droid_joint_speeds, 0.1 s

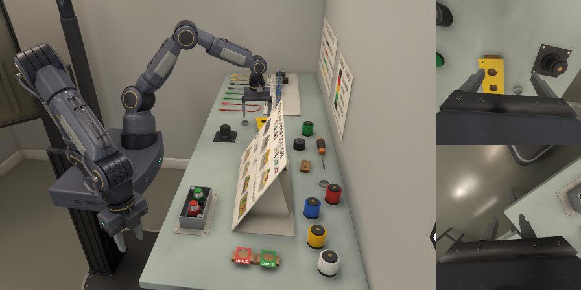R joints 15 6 -26 110 -16 53 -3, 301 -458 121, -1 0 -100, 49 87 0, 43. L joints -10 41 -33 75 2 64 82, 547 330 112, 0 -1 -100, -99 -14 1, 98. Torso joints 520. Base. Camera 669 -996 769, -19 83 -52, 98 20 -4

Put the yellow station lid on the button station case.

[0.00, 0.00, 0.00, 0.00, 0.00, 0.00, 0.00, 0.61, 0.52, 0.36, 0.05, -0.77, 0.16, 0.28, -0.19, 0.11, 0.000, 0.000, 0.000, 0.00]
